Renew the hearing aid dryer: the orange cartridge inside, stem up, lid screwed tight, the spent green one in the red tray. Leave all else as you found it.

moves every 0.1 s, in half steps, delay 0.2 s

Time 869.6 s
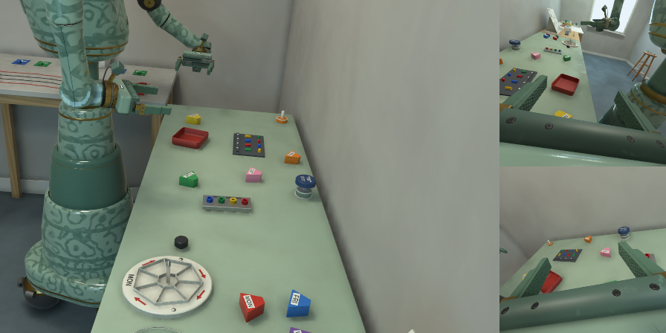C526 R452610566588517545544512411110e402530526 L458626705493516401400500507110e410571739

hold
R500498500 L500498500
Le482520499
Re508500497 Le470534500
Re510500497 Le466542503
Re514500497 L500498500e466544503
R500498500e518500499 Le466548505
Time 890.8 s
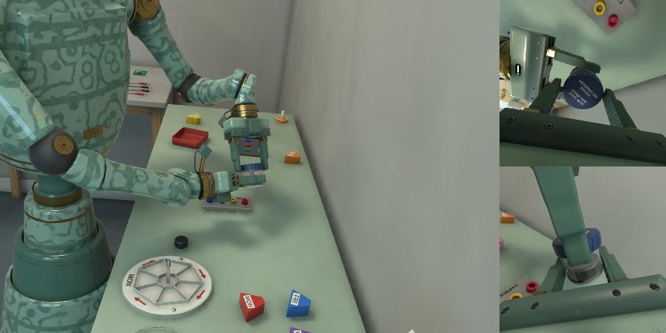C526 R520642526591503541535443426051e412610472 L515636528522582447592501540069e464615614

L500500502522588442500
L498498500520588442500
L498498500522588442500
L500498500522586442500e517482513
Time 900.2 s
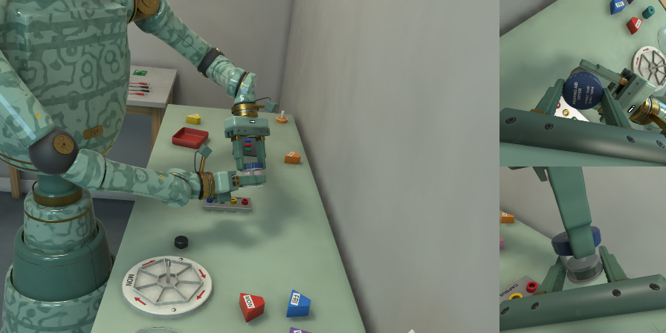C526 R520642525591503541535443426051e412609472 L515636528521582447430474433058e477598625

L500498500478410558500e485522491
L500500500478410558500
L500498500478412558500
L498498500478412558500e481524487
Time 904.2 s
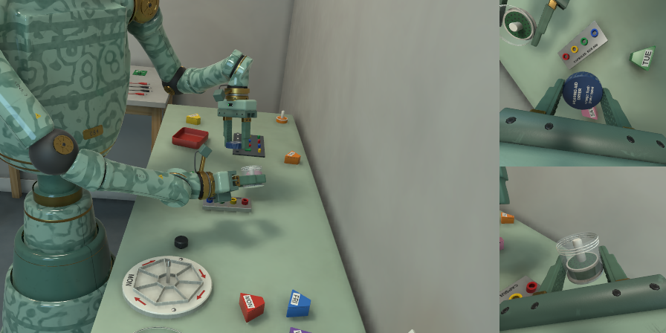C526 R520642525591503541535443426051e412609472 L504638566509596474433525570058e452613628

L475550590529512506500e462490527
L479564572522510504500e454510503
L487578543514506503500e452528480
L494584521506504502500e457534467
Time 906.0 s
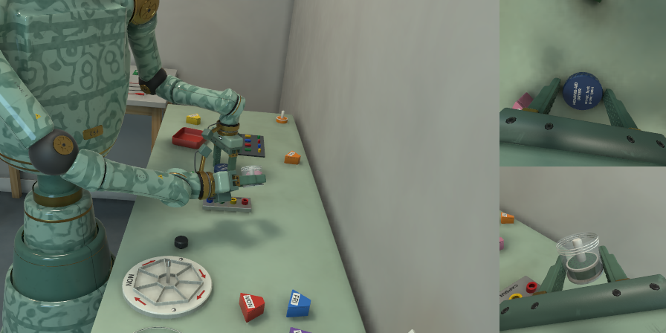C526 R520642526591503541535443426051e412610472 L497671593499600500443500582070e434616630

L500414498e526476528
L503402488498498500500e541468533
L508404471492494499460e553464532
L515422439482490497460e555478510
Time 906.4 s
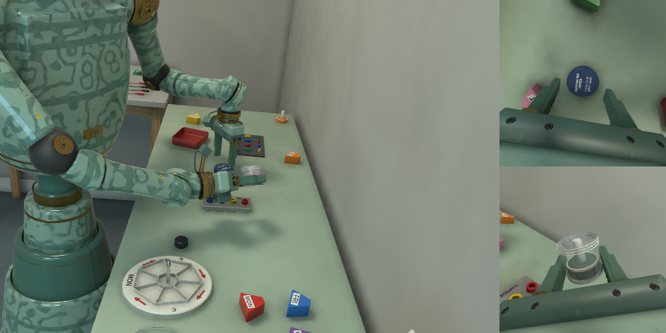C526 R520642526591503541535443426051e412610472 L497659593500600500443500582070e437613634

L523442410474488496463e549502480
L528454396469486494500e541520457
L528460392467484492500e532530445
L528460390467484492500e525534436
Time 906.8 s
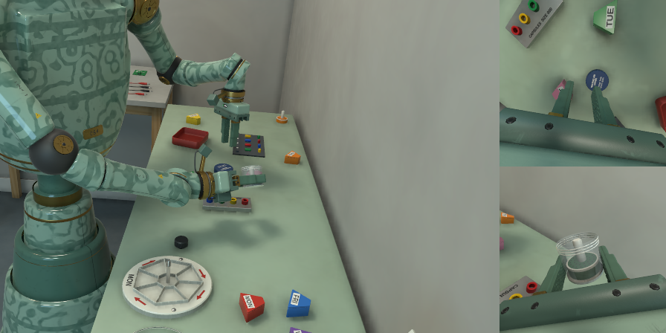C526 R520642526591503541535443426051e412609472 L500643581503599488438511578025e447609635

L530460389467484492500e521534428
L530460389467484492500e516534421
L530460389467484492500e510534415
L528468396469486492500e502532414
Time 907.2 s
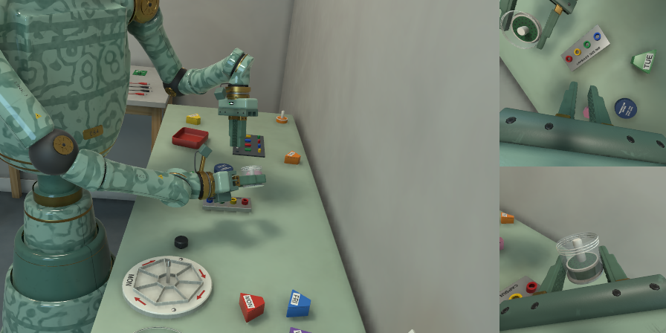C526 R520642526591503541535443426051e412609472 L506635558511594467431531566019e454615623

L527480404473486492500
L521500430482490495500
L513514459492496497500
L505514484
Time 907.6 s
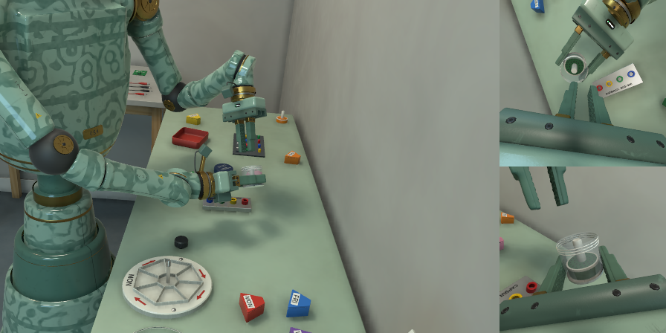C526 R520642526591503541535443426051e412609472 L512629537519584450427547550019e455621605

hold
L500500498
hold
L500502500
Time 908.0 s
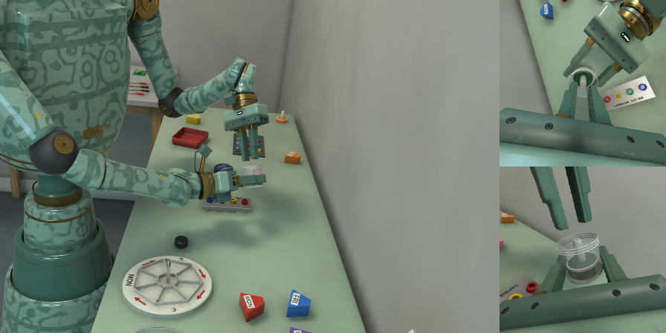C526 R520642526591503541535443426051e412609472 L514631532521582447427549547019e454623601

L502510498
L504518494
L505526488
L507528483
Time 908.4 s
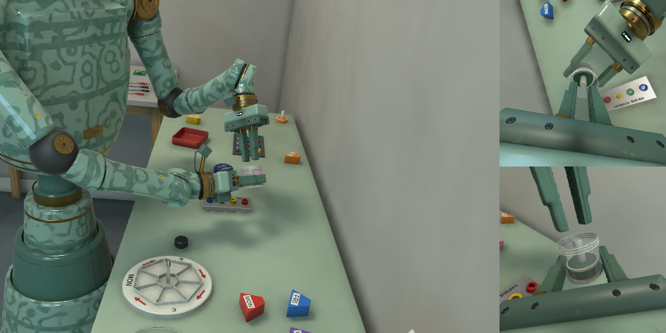C526 R520642525591503541535443426051e412609472 L514632531521582447427549547019e453623600

L507526483
L505520486
L501512492
hold
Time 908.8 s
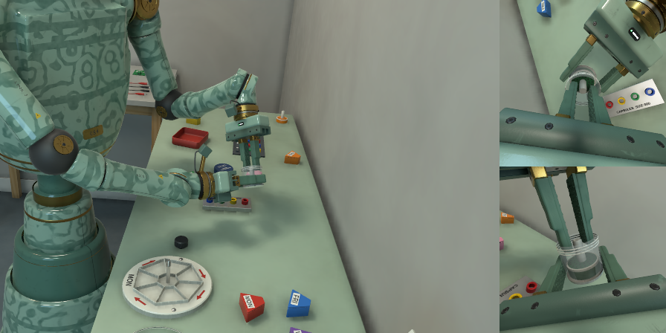C526 R520642525591503541535443426051e412609472 L515637528521582447427549547019e452624598

hold
L500498500500500500481
hold
hold
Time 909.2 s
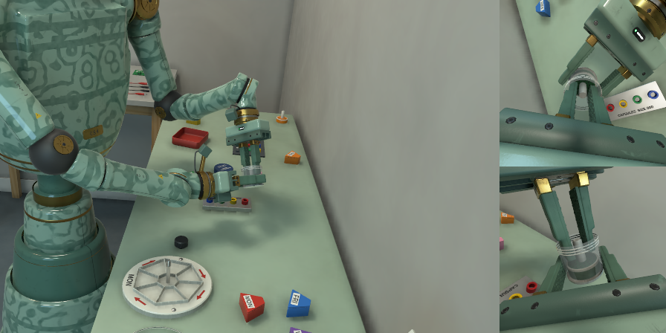C526 R520642526591503541535443426051e412609472 L516639527521582447427549547019e452624597

hold
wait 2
L497486508
L493474517e499500508
L488462523498500500500
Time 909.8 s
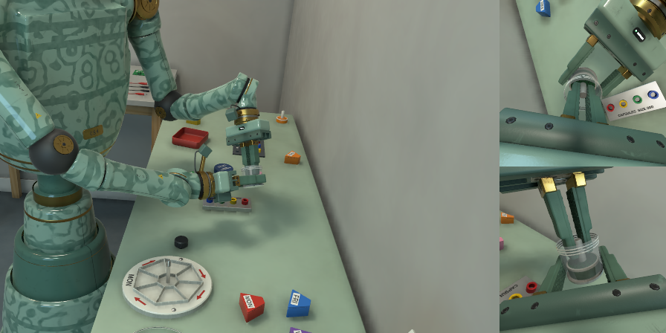C526 R520642526591503541535443426051e412609472 L516639527521582447427549547011e452624597

L488454527
L486448531
L485444537
L480440556502502500500
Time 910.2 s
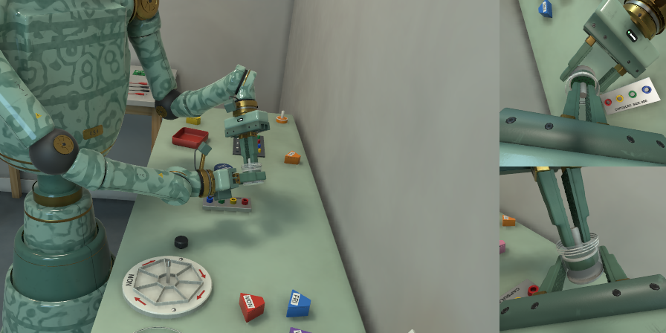C526 R520641527591501542535443426051e412609472 L514634531521582447427549547011e452624599

L475444574506502502500e520472575
L471474592510504503500e500472584
L470502603512506505500e476474586
L470516609515506507500e460474583
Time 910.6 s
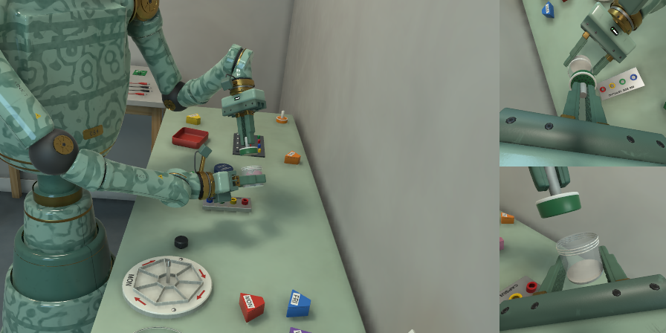C526 R520642525591503541535443426051e412609472 L511623542521583448427549548011e456620610

L470520609517506507500e454472576
L466522609518504505500e447472568
L462522607518504505500e441474563
L460520605518506505500e436474553
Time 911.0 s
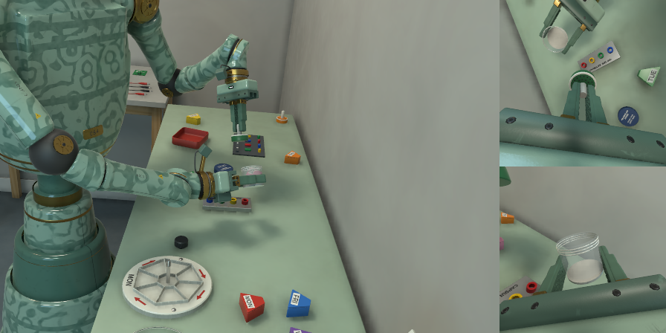C526 R520642526591503541535443426051e412609472 L505625563516588456427541555011e448615627

L458520603517506507500e433476543
L454520604517506507500e426476536
L449520602518506505500e424478528
L447520600518506505500e421480518
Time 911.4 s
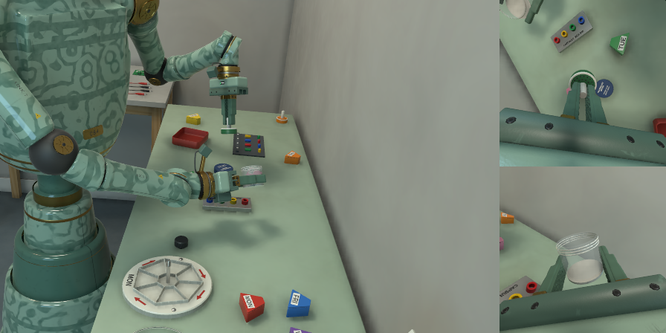C526 R520642525591503541535443426051e412609472 L497629585512593466428532562011e434610638

L445520598518504505500e423482510
L445520598518504505500e424484502
L445520600518506505500e427488493
L445518600517506507500e435490489
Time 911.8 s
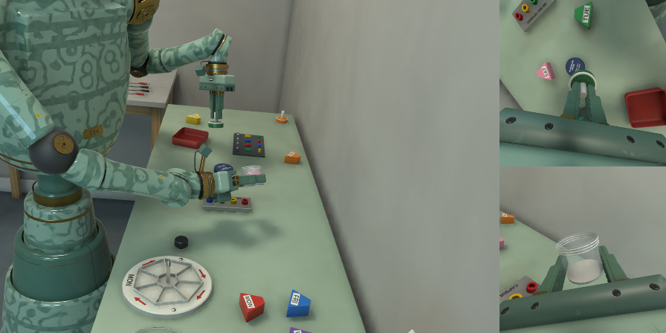C526 R520642526591503541535443426051e412609472 L486633606508597477430521568011e418606641

L447520600517506507500e441494482
L447522598518506505500e446500474
L447526596518506505500e452500474
L456542580514504505500e463512465
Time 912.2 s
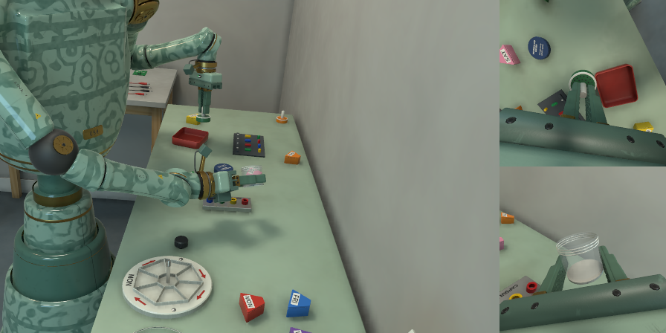C526 R520642525591503541535443426051e412609472 L475637627503599489432511573011e404604639

L466560561512502503500e480532447
L480558534508502501500e494540442
L491544513
L498524502
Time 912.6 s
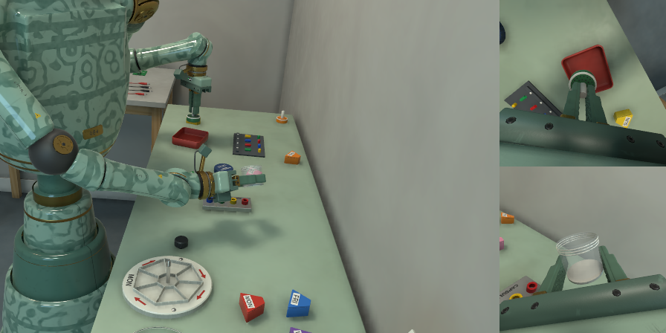C526 R520642526591503541535443426051e412610472 L466648644500600499434501576011e396610628

hold
hold
hold
L498512500
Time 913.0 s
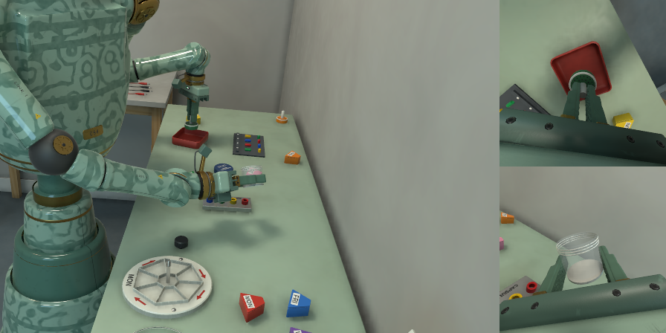C526 R520642526591503541535443426051e412610472 L465652645500600500435500576011e397612625

L500526500
L500540500
L500546500e509524461
L500540500
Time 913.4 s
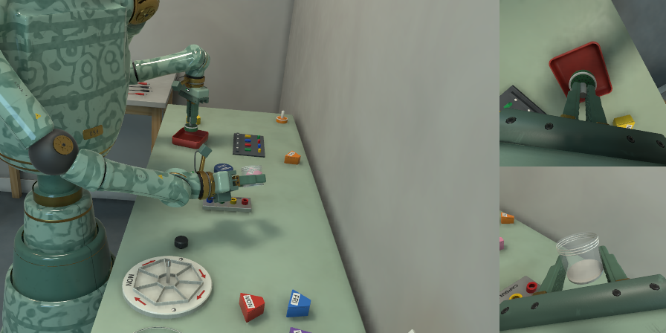C526 R520642526591503541535443426051e412610472 L465655645500600500435500576011e397613623

L498528500
L498514500
L500506498500500500517
hold
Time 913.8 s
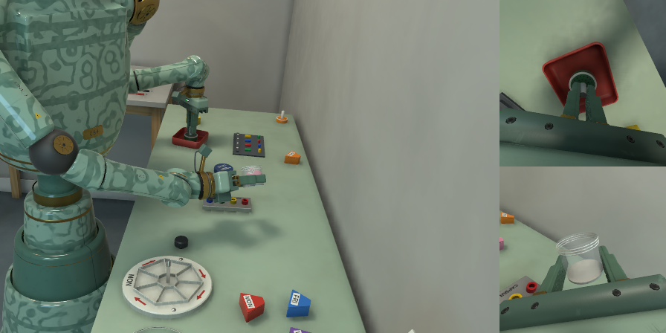C526 R520642525591503541535443426051e412610472 L465663645500600500435500576011e399617617

hold
hold
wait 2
L500484500
L500464502
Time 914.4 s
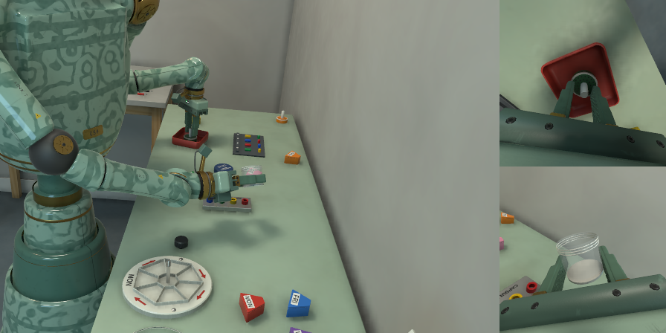C526 R520642526591503541535443426051e412610472 L465664645500600500435500576028e399617617

L503440510502502498500
L506424522506504498500e498474548
L518436547516510495500e509482539
L531456572523516490500e524496522
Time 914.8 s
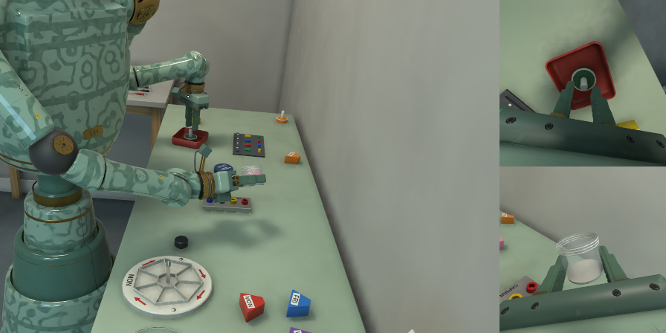C526 R520642526591503541535443426051e412610472 L466657646500600501435500576028e398615621

L537474588527518488500e529506510
L539480591529520488500e527508506
L537484590529520488500
L534484586529520488504
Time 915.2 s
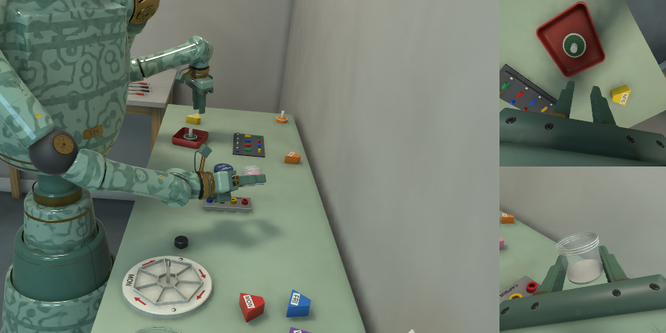C526 R520642526591503541535443426051e412609472 L471647659507599515443492581028e401613627

L527488568523516490500
L520490547518510493500
L510494523
L503498508
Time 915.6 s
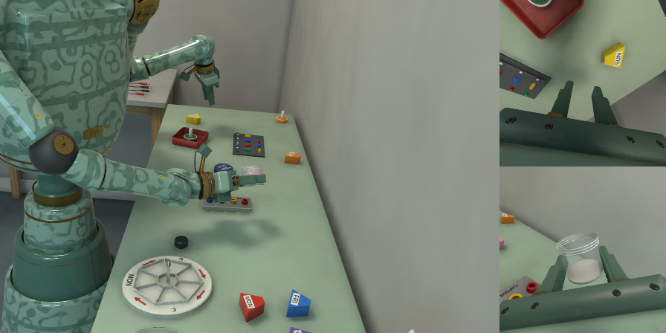C526 R520642526591503541535443426051e412610472 L478643676517594531453480586032e405612630

hold
hold
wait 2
B499501499
B496504495
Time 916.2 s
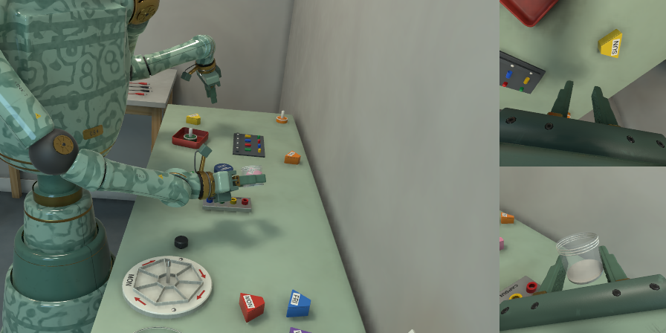C526 R520642526591503541535443426051e412609472 L479643679519592534454478586032e405612630

B492508490
B488512485
B484515481
B481519476
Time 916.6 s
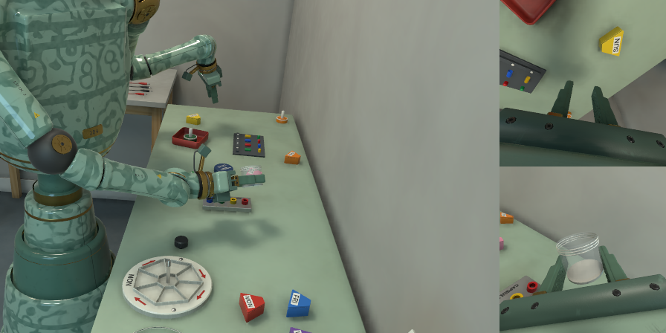C526 R519642526592503540534443425051e411609474 L481643679520592534455478587032e406612632

B478522472
L500500502 B475525468
B472528465
B471529464
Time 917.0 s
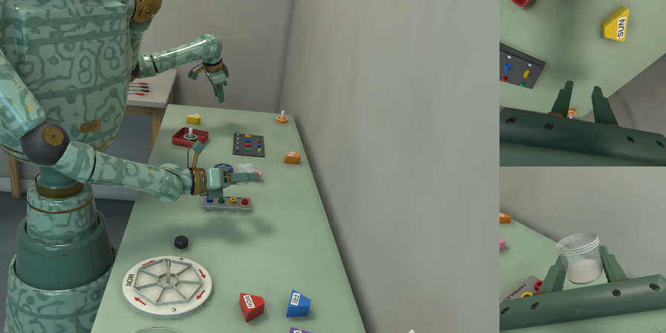C526 R515642527594503534529443423051e404609483 L488643683522592533461478589032e410612641

B471530463
B470530462
B470530462
B471530463
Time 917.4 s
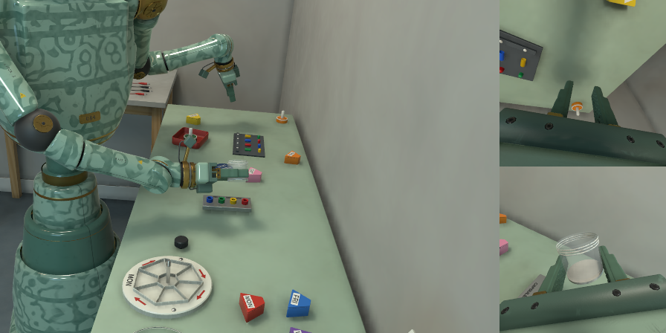C526 R509642531598503522519443420051e392609502 L500643689526592530472478593032e419612658

B472529465
B474526468
B477523471
B480520474
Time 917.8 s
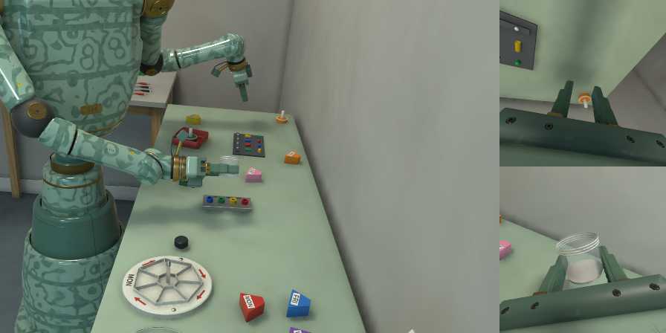C526 R504642535599503511511443419051e384610518 L512643694529592527482478596032e427612671

B483517478
B486514483
B490509488
B494505493
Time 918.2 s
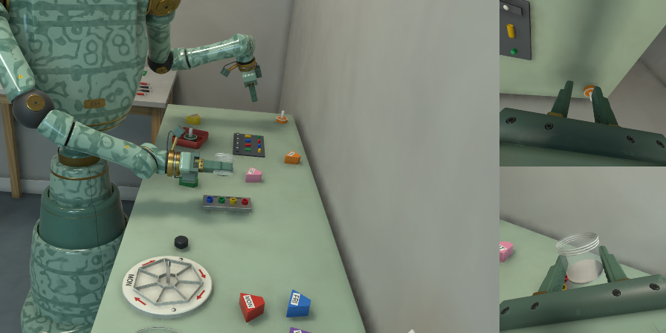C526 R501642537600503505505443418051e381610527 L519643695531592525489478597032e433612677

hold
hold
hold
hold
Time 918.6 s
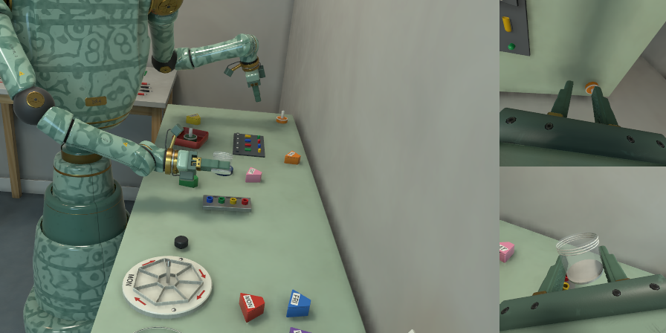C526 R500642539600503502503443418051e380610531 L522643696531592524491478597032e435612680

hold
L511502511496504500500
L524504524494508502500
L543508541490514505500
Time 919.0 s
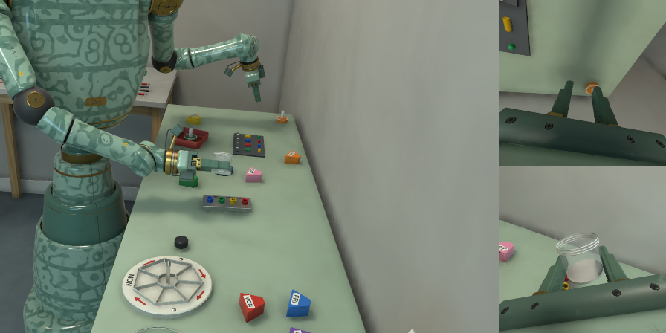C526 R500642538600503502504443418051e380609531 L522643696531592524491478597032e435612679

L556510556484520507500
L567512565482524507500
L571514571480526505500
L569520565482524505500
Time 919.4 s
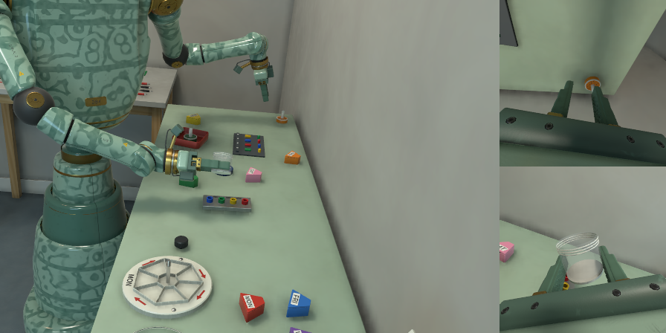C526 R500642538600503502504443418051e380610531 L534646707528595509506489599032e448605686

L560526554486520505500
L543530533492512503500
L523530514
L508518503
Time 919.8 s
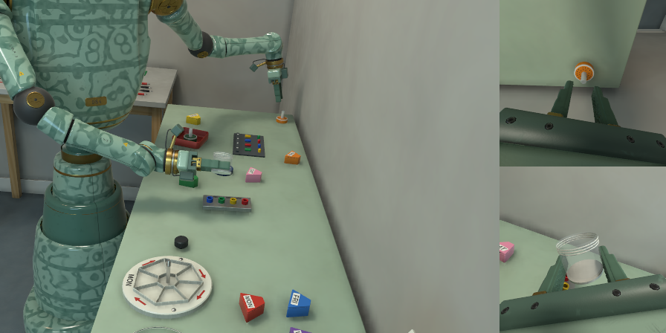C526 R500642539600503502504443418051e380610531 L546650717525597495520500598032e464597688

L500506500
hold
hold
L502510496
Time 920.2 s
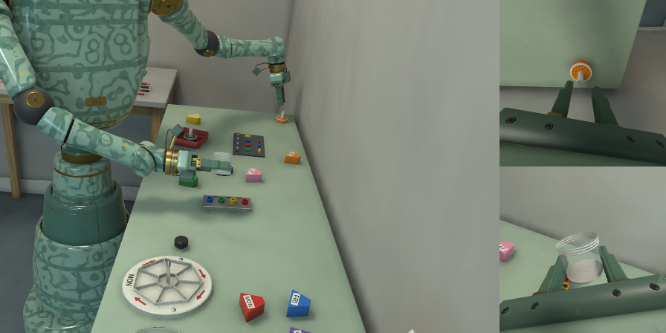C526 R500642538600503502504443418051e380610531 L547654718525597494521500598032e470596687

L504524494
L507536491
L510540493
L510536495
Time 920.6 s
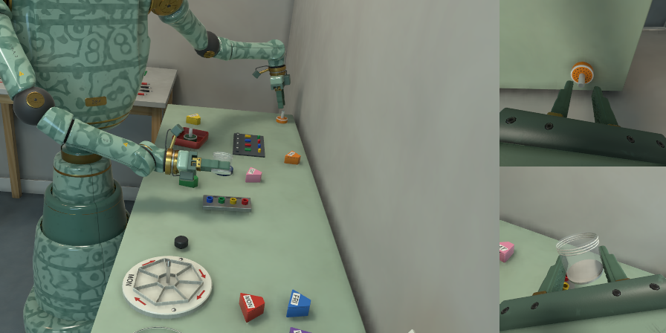C526 R500642538600503502504443418051e380610531 L548658717525597494521500598032e471597686

L506528500
L502516500
hold
hold
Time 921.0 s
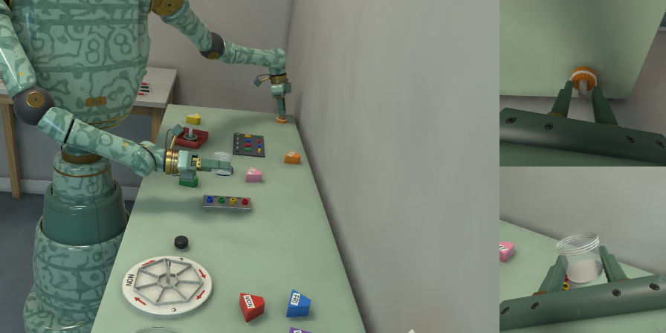C526 R500642539600503502504443418051e380610531 L550665716525597494521500598032e474596684

L500498500500500500468
hold
hold
hold
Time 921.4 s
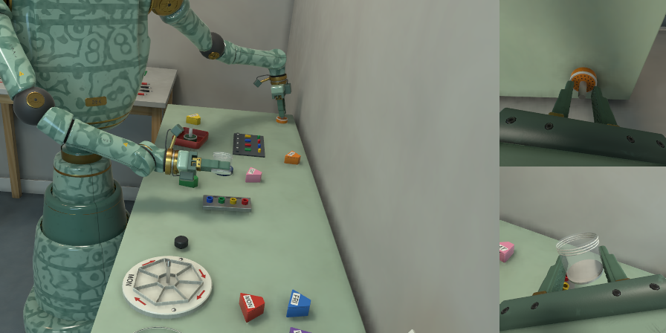C526 R500642538600503502504443418051e380610531 L550665716525597494521500598014e475596683

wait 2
L500484500
L500462500
L500434500
L498412494
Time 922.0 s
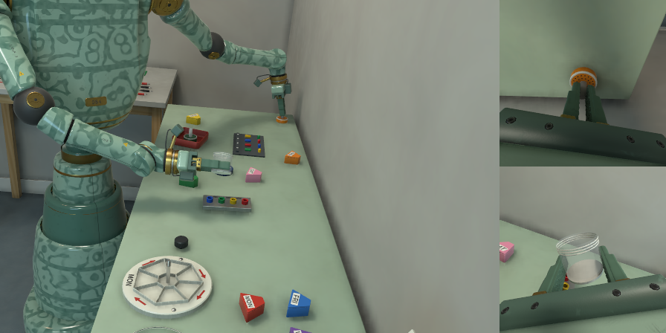C526 R500642538600503502504443418051e380610531 L550664716525597494521500598011e474596684

L490404477496498502500e473498516
L484412453494496502500e471508510
L476438426490492503500
L469464402488490505500
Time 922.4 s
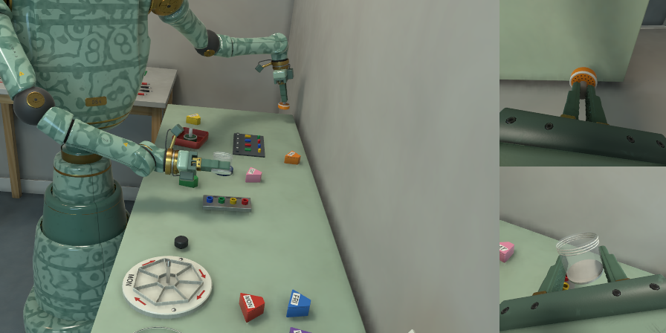C526 R500642539600503502504443418051e380609531 L549647714525597494520500598011e469596687

L464480392486488505500
L464486388486488505500
L462490389486488505500
L464490390486488507500e474512496
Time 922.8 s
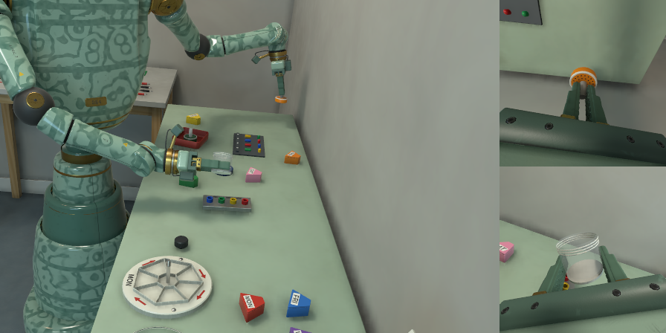C526 R500642538600503502504443418051e380610531 L543637693524597490512508599011e458601688

L464488390486488507500e480510496
L464488390486490505500
L464488390486490505500
L464488388486488505500
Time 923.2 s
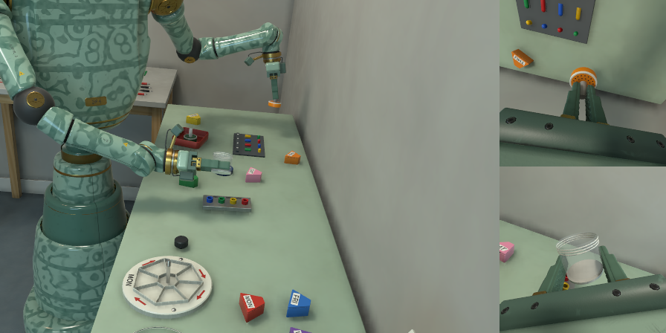C526 R500642539600503502504443418051e380609531 L536635674522596485503515599011e454603687

L464488390486488505500e500506496
L464488390486488505500e505508492
L464488390486488505500e513506491
L464486388486488505500e519504491
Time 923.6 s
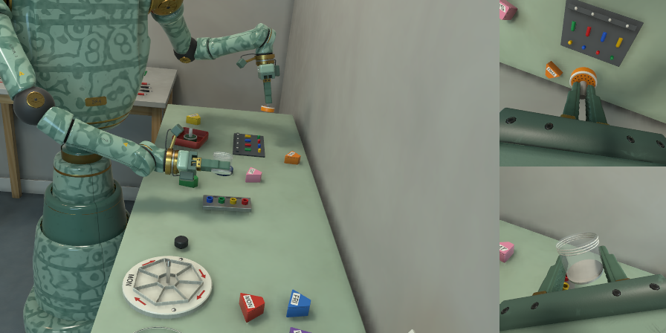C526 R500642539600503502504443418051e380610531 L529632651521595479495523597011e453603687

L464486390486488505500e527506486
L464486390486488505500e533506482
L464488390486488507500e540506477
L466486390488488505500e548506470
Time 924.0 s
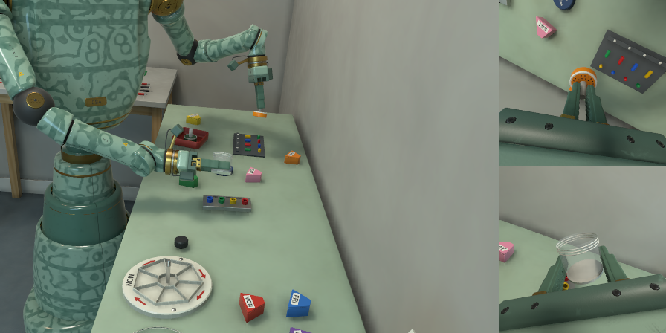C526 R500642538600503502504443418051e380610531 L521630628521594472485531594011e456604685

L466486390488488505500e551508464
L464486390486488505500e553510456
L464486390486488505500e556510450
L464486388488488505500e559512437
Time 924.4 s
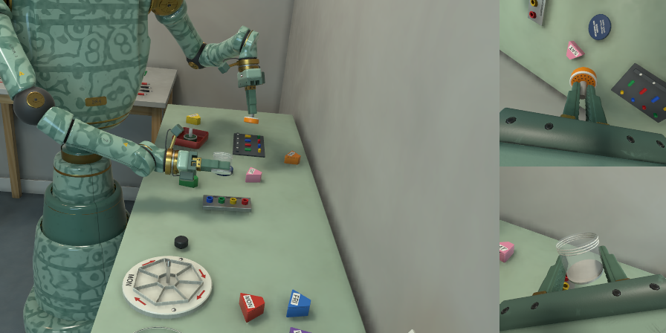C526 R500642539600503502504443418051e380609531 L514627606520592467476538589011e466606679

L464486390488488505500e553514428
L464486390486488505500e544520416
L464486390486488505500e535524405
L466486390488488505500e522526398
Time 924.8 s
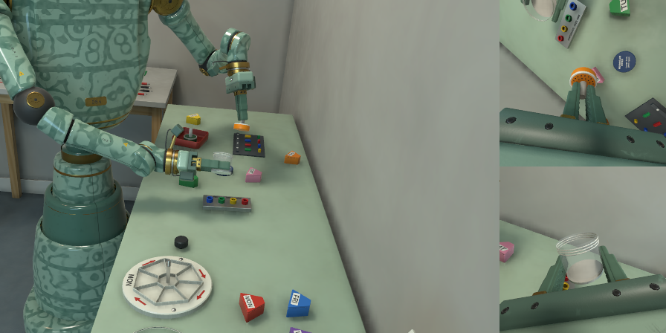C526 R500642538600503502504443418051e380609531 L506625580521589460465545582011e480609662

L468492394490490503500e504528397
L473502406490492503500
L481514431
L491522459496498500500
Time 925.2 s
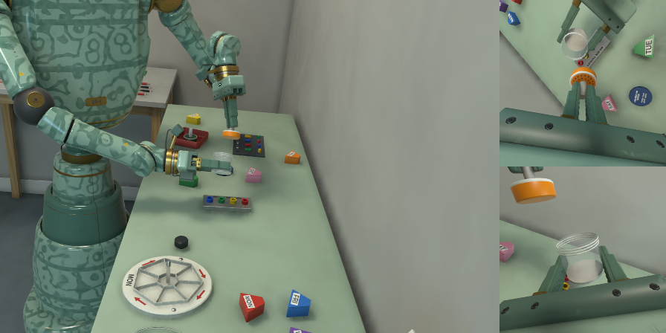C526 R500642538600503502504443418051e380609531 L500623561522587456458549576011e483613646

L497516482
L498506494
hold
L500500500
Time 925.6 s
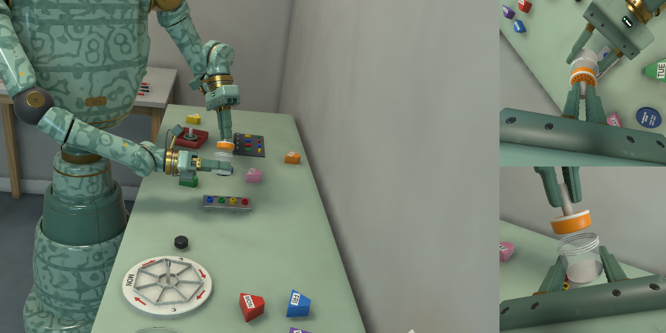C526 R500642538600503502504443418051e380609531 L498626551522586454456551574011e480617638

L500500500
L498504496
L493510490
L493516486
